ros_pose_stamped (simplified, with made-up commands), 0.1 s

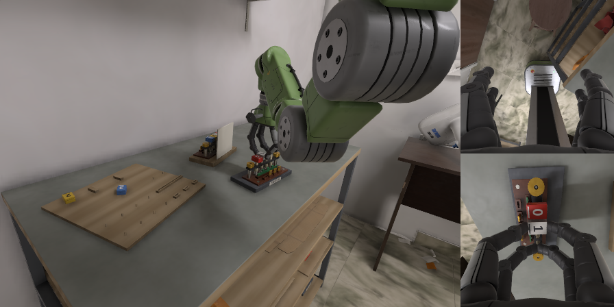R 179 -607 87, -4 -4 -100, 82 -58 0, 21, tips 18 -18 145, 18 19 146, -18 5 141, -18 -5 141. L 452 78 191, 0 0 -100, 0 -100 0, 126, tips 18 74 147, 18 -74 147, -18 -74 147, -18 74 147. Base. Camera 190 102 357, 13 -92 -37, -99 -16 6
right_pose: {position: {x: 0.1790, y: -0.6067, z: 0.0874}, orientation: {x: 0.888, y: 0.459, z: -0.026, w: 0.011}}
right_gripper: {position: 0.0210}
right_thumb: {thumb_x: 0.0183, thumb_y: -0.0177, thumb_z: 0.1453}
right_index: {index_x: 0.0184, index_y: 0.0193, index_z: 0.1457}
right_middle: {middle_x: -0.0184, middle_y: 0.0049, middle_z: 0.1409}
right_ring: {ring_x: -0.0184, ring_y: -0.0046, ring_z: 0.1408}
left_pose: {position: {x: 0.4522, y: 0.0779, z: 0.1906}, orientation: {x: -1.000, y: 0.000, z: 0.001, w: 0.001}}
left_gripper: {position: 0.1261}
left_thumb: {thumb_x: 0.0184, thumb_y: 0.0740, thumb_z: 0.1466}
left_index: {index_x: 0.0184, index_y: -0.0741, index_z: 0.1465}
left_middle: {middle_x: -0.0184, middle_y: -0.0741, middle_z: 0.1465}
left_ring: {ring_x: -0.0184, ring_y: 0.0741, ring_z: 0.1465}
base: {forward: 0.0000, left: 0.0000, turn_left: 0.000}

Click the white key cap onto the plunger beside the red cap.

right_pose: {position: {x: 0.1794, y: -0.6063, z: 0.0845}, orientation: {x: 0.888, y: 0.459, z: -0.025, w: 0.011}}
right_gripper: {position: 0.0076}
right_thumb: {thumb_x: 0.0183, thumb_y: -0.0177, thumb_z: 0.1443}
right_index: {index_x: 0.0184, index_y: 0.0183, index_z: 0.1457}
right_middle: {middle_x: -0.0184, middle_y: 0.0039, middle_z: 0.1409}
right_ring: {ring_x: -0.0184, ring_y: -0.0036, ring_z: 0.1408}
left_pose: {position: {x: 0.4520, y: 0.0787, z: 0.1903}, orientation: {x: -1.000, y: 0.000, z: 0.000, w: 0.000}}
base: {forward: 0.0001, left: 0.0000, turn_left: 0.000}
